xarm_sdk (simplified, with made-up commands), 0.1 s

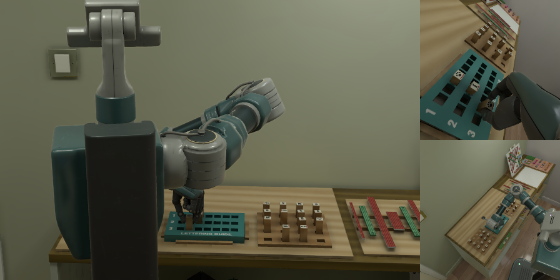R 442 -200 60, 0 -1 -100, -23 -97 1, 5, tips 15 32 124, 16 60 125, 6 45 62, -10 42 56, -22 42 51. Base. Camera -1240 45 830, 94 -17 -31, -17 -98 0
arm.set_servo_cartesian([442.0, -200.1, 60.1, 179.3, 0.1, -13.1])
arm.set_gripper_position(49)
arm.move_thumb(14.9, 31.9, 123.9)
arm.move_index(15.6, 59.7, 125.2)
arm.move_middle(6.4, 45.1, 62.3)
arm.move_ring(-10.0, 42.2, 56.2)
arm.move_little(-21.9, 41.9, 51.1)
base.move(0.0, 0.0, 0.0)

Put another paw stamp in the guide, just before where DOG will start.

arm.set_servo_cartesian([442.1, -200.1, 51.4, 179.4, 0.0, -13.1])
arm.set_gripper_position(0)
arm.move_thumb(16.1, 44.6, 119.9)
arm.move_index(17.7, 47.0, 120.8)
arm.move_middle(6.4, 45.1, 62.2)
arm.move_ring(-10.1, 42.4, 55.8)
arm.move_little(-21.5, 42.0, 51.2)
base.move(0.0, 0.1, 0.0)
